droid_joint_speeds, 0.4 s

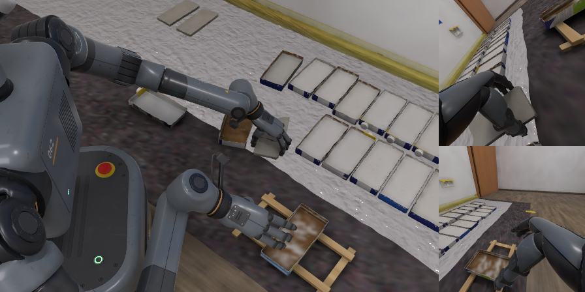R joints 27 36 -69 116 -17 -90 137, 522 -43 226, 50 33 -80, 66 -75 10, 96, tips 17 -13 122, 29 106 123, 6 107 125, -18 107 121. L joints 20 40 -33 69 57 -34 -14, 611 334 19, 2 0 -100, -92 39 -2, 77, tips 16 3 124, 28 -90 125, 6 -90 124, -13 -40 62. Torso joints 8. Camera 353 -541 1095, 7 64 -77, 99 -11 0

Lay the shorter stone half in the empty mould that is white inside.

[0.00, 0.00, 0.00, 0.00, 0.00, 0.00, 0.00, 0.00, 0.000, 0.000, 0.000, 0.000, 0.000, 0.000, 0.000, 0.000, 0.000, 0.000, 0.000, 0.000, -0.03, 0.05, 0.03, 0.12, -0.05, -0.06, 0.08, 0.35, 0.000, 0.000, 0.000, 0.000, 0.000, 0.000, 0.000, 0.000, 0.000, 0.000, -0.003, -0.011, 0.000]
